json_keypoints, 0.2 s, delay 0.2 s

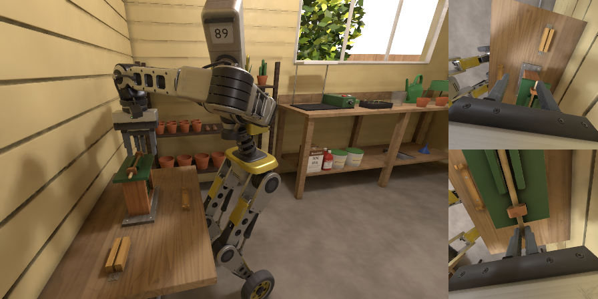R 407 -126 195, 0 0 -100, 95 -30 0, 9. L 432 150 292, 0 0 -100, 95 -31 0, 56. Base. Camera 493 750 514, -46 -81 -37, -87 49 -1
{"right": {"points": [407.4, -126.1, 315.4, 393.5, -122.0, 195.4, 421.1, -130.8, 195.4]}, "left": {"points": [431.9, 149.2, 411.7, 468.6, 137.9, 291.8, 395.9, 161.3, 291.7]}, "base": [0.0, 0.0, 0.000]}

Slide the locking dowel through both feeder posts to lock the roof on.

{"right": {"points": [410.3, -115.1, 315.0, 401.0, -112.0, 195.0, 420.0, -118.1, 195.0]}, "left": {"points": [431.9, 149.1, 411.3, 468.5, 137.8, 291.3, 395.7, 161.2, 291.2]}, "base": [-0.3, -0.1, 0.000]}
